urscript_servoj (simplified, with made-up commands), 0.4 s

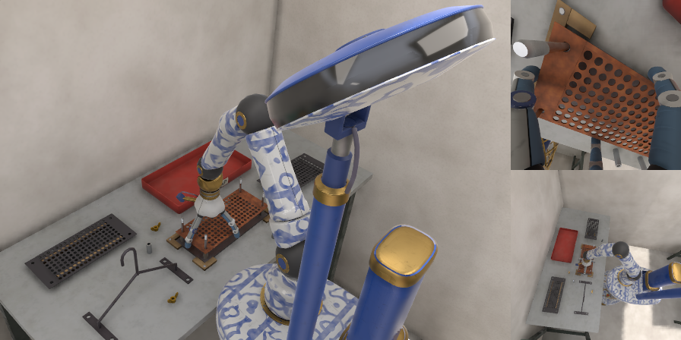R joints 13 30 1 121 -1 28 78, 438 -81 40, 0 0 -100, 1 -100 0, 142, tips 0 -90 142, 76 44 143, -77 44 143. Torso joints 526. Base. Camera -325 688 1130, 49 -62 -61, -75 -66 7
servoj([0.2243, 0.5292, 0.0152, 2.1190, -0.0156, 0.4933, 1.3644])
rq_move(0)
set_thumb([0.000, -0.090, 0.142])
set_index([0.076, 0.044, 0.143])
set_middle([-0.077, 0.044, 0.143])
set_torso([0.526])
set_base([0.000, 0.000, 0.0000])

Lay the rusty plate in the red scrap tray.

servoj([0.2238, 0.5294, 0.0144, 2.1191, -0.0165, 0.4929, 1.3651])
rq_move(5)
set_thumb([0.000, -0.080, 0.146])
set_index([0.060, 0.035, 0.150])
set_middle([-0.059, 0.034, 0.151])
set_base([0.000, 0.000, -0.0001])
